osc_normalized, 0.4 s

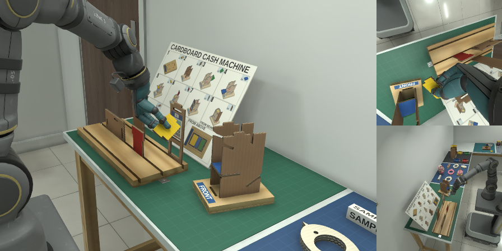R 439 141 139, 51 -63 -59, 1 69 -72, 3, tips 13 31 105, 17 46 105, 3 46 106. Base. Camera 34 -547 473, 52 76 -38, 83 -56 3

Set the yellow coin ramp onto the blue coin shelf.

[0.105, -0.286, 0.037, -0.286, 0.090, 0.600, 1.00, 0.000, 0.000, 0.000, 0.000, 0.000, 0.000, 0.000, 0.000, 0.000, 0.000, 0.000, 0.000]
